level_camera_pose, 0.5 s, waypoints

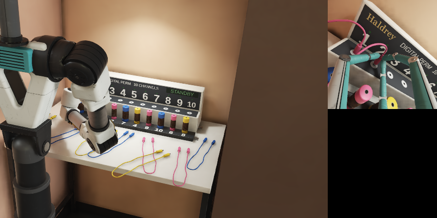R -288 738 1738, 27 24 93, 96 -13 -25, 4, tips 0 -15 197, 3 3 196, -5 5 197. Base. Camera 864, 3 43 90, 100 -8 0
R428684684527524593596487475004t500500500i500500500m500500500 B500500500

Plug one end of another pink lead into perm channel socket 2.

R428687684527525593596487476028t500525490i473483485m529481483
